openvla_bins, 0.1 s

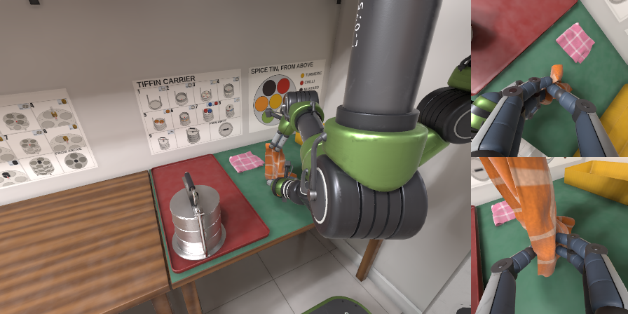R 174 90 824, 13 -6 99, 99 3 -13, 16, tips 0 -17 145, 12 16 147, -12 16 147. L 142 -41 777, -25 60 76, 43 -63 65, 0, tips 0 4 146, 12 -4 146, -12 -5 148. Base. Camera 570, -4 -86 -50

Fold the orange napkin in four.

127 128 128 128 128 128 14 128 129 128 128 127 128 128 127 128 128 128 128 128 128 128 1 128 128 128 128 128 128 128 128 128 128 128 128
